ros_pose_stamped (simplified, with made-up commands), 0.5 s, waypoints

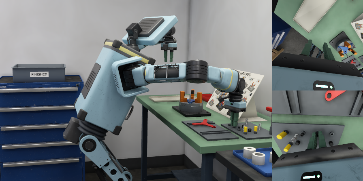R 570 -366 33, 1 0 -100, -25 97 0, 9. L 455 359 306, 0 0 -100, 49 -87 0, 38. Base. Camera -327 -1887 487, 23 96 -17, 97 -24 1
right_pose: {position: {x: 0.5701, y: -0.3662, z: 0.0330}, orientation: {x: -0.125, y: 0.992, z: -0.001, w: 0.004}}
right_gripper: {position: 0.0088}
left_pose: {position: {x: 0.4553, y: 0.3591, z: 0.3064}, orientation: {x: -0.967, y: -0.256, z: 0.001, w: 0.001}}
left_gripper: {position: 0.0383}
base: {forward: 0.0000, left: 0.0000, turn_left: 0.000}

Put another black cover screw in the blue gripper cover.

right_pose: {position: {x: 0.5673, y: -0.3546, z: 0.1590}, orientation: {x: -0.133, y: 0.991, z: 0.000, w: 0.001}}
right_gripper: {position: 0.0000}
base: {forward: -0.0001, left: 0.0000, turn_left: 0.000}
